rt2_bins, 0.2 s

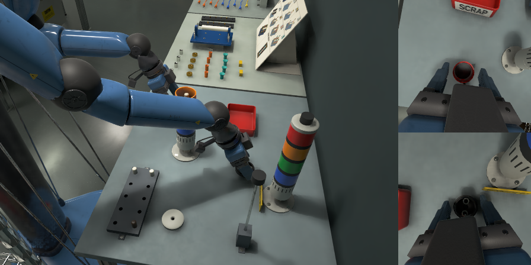R 647 7 846, 47 10 -87, 21 -98 0, 68. L 407 227 886, 48 -2 -88, -4 -100 0, 68. Base. Camera 544 -560 1503, -5 72 -69, 100 9 2

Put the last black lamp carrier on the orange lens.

0 128 128 126 128 128 128 70 128 128 128 128 128 128 70 128 128 128
